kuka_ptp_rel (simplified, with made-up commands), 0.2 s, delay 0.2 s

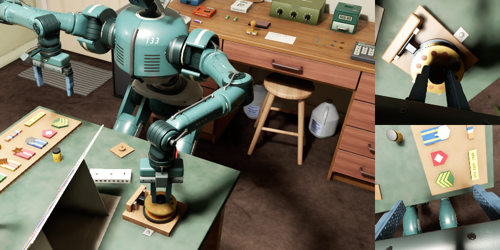R joints 115 42 -91 111 -67 98 -110, 390 -147 961, 0 0 -100, 0 -100 0, 110. L joints 103 43 -106 66 102 -87 50, 571 338 851, 0 0 -100, -48 88 0, 26. Torso joints 245. Base. Camera 1350 741 1707, -75 -33 -57, -43 90 5

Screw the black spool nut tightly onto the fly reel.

R: PTP_REL {A1 0.06, A2 -0.04, A3 0.03, A4 -0.04, A5 0.06, A6 0.06, A7 0.02}
L: PTP_REL {A1 -0.26, A2 0.52, A3 0.76, A4 0.79, A5 -0.71, A6 0.18, A7 -23.20}
L: GRIP(17.9)
